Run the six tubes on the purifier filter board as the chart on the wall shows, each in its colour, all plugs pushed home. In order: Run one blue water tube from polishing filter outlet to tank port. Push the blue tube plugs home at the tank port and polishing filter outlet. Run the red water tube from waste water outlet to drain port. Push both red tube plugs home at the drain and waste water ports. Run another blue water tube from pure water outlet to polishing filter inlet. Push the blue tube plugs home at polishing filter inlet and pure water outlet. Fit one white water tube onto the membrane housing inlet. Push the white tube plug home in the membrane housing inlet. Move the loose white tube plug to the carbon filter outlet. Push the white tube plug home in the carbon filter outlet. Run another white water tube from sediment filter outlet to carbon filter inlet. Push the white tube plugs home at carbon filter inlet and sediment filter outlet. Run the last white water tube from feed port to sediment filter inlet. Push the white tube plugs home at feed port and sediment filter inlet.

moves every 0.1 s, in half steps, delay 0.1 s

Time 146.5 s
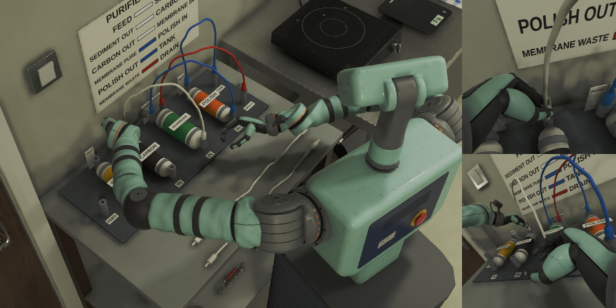C551 R502817519430534437433500574025t513520604i518558605m503558605e619791542 L427822535527581552588501453006t517473606i519454607m503454606e454769432

Lt497480493i498513495m501506497
hold
Lt497479493i498514495m501507497e510530500
Lt497478492i499515494m500508496e518554497
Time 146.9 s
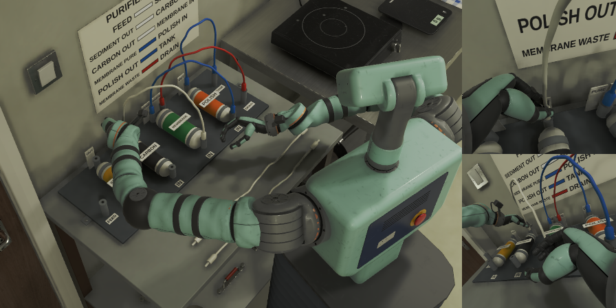C551 R502817519430534437433500574025t513520604i518558605m503558605e619791542 L427822535527581552588501453006t518472606i518454607m504454606e455771432

Lt497477492i499516494e523566498
Lt497476491i498516493e530568503
L504522502t497475490i494516493m501509495e535568507
Lt497474490i493514494e540566511
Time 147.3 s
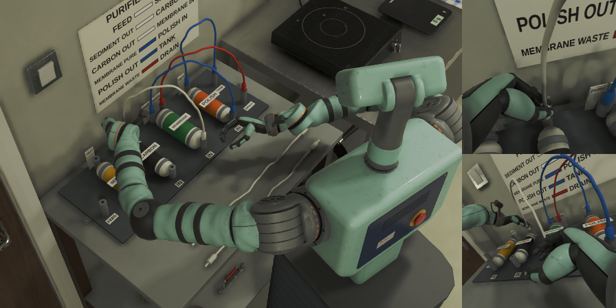C551 R502817519430534437433500574025t513520604i518558605m503558605e619791542 L427823535527582551588500453004t518472606i523457606m502454606e460784432

Lt497473489m501510495e543562516
Lt497472488i493516493m501511495e548558522
Lt498471488i494517492e551552527
Lt498470487m502511495e554546530
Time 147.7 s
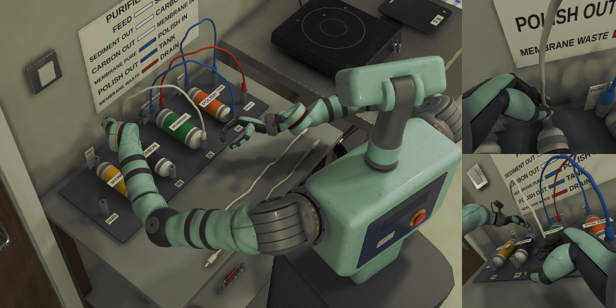C551 R502817519430534437433500574025t513520604i518558605m503558605e619791542 L427823535527582551588501453003t518472606i521457606m502454606e469795436

Lt498469487i495518492m503512495e556540533
Lt498469486i496519491e557534538
L501514494t498472488i497517492m502510495e545522532
L502504496t496486494i498505497m500502497e524510517
